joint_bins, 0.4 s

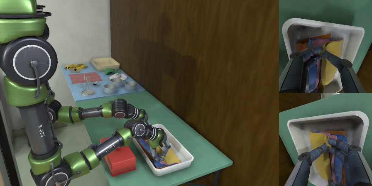R joints -17 -4 105 -22 -42 -155, 570 -118 857, 37 0 -93, -93 0 -37, 0, tips 0 1 143, 12 15 144, -12 12 146. L joints -23 -2 103 -29 -45 -147, 570 76 854, 37 0 -93, 93 0 37, 0, tips 0 -1 143, 12 -15 144, -12 -11 147. Torso joints 643. Base. Camera 129 -802 1523, 38 84 -40, 92 -40 3

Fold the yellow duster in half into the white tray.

128 128 128 128 128 128 32 128 100 138 128 134 132 128 147 135 128 128 128 128 128 128 26 128 154 138 128 122 131 128 106 135 128 128 128 128
